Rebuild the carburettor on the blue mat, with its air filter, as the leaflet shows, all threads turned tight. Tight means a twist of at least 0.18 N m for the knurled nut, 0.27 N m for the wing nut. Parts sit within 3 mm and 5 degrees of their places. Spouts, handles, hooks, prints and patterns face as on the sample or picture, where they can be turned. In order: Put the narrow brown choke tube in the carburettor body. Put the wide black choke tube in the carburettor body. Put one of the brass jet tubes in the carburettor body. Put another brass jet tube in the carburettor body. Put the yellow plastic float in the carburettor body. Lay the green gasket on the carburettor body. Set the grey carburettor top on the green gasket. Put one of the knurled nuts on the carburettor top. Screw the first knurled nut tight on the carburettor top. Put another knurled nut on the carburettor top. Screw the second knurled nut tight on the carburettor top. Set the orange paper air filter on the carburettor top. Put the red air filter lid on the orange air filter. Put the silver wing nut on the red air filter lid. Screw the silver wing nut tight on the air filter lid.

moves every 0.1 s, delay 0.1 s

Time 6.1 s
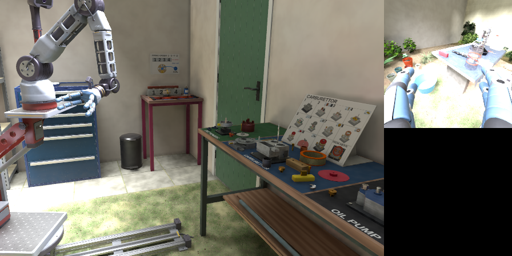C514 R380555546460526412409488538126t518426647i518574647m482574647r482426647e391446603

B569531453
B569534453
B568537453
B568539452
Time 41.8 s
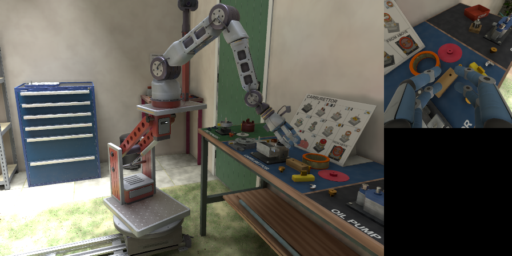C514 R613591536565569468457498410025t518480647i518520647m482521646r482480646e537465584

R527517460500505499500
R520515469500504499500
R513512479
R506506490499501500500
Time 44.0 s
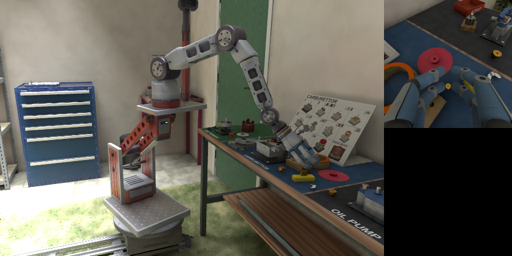C514 R623605521564568464452498412007t518489646i518512647m482513647r482487647e542484577

R500499500t500506496i500489495m500487494r500513494
R500494500t500505498
R500488500t500503499i500495498
R500486500t500497502i500504502m500496499r500504499
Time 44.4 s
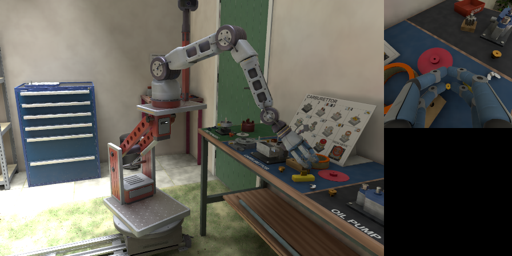C514 R623603521564568463452498412000t518493644i518505643m482512646r482488646e542482578

R499489500t500497501
R499494500i500503501r500504499
Rt500502499i500497499m500491497r500509497
Rt500506497i500492496m500487494r500513494
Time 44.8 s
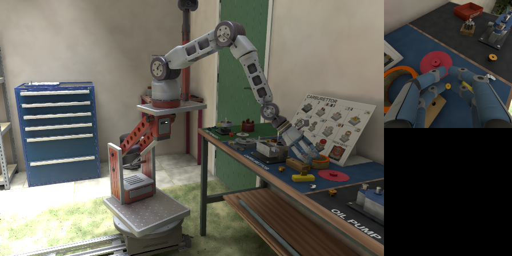C514 R622599521564568464452498412002t518490645i518508645m482512647r482488646e541479578

Rt500505498
R500499501500499500500r500512495
R495493510500492500500t500497502i500504502m500496499r500503499
R488486520500484500500t500497501
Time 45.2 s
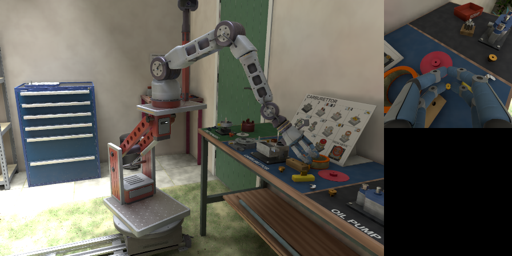C514 R622599522564568465453498412000t518492644i518505643m482512646r482488646e540478578

R483483528500478500500
R483484532500475500500t500502499i500497499m500491497r500509497
R483485532501474500500t500506497i500492496m500487494r500513494
R483486532501474500500t500505498r500513495
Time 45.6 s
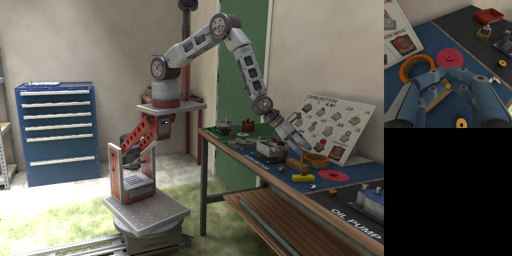C514 R616592534572568485483497402000t518491645i518507644m482512646r482488646e533469577

R483487531501473500500
R484488532501473500500t500497502i500504502m500497499r500504499
R484490531501474500500
R484492532500474500500i500503501
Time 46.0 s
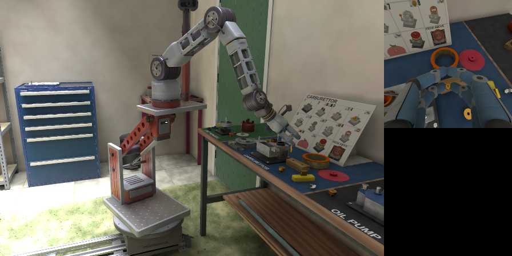C514 R609587548572568513520498402000t518491645i518507644m482512646r482488646e528464576

R482494533500474500500t500502498i500497498m500491496r500509496
R481497534500474500500t500506497i500492496m500487494r500513494
R483500529501478501500i500493497
R487502523501483501500m500488495r500512495
